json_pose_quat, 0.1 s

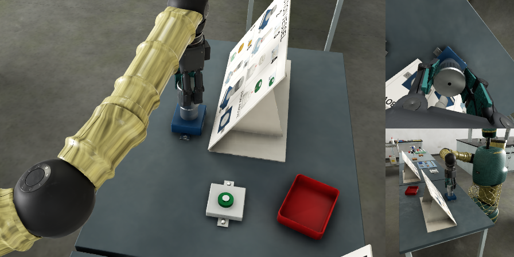R 850 189 115, -1 0 -100, -8 100 0, 56. Base. Camera 692 -586 794, 15 68 -72, 98 -22 0
{"arm": {"position": [0.850, 0.189, 0.115], "rotation": [0.005, 0.038, -0.999, -0.002], "gripper": 0.056}, "base": [0.000, 0.000, 0.000]}

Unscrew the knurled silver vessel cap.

{"arm": {"position": [0.850, 0.189, 0.114], "gripper": 0.068}}
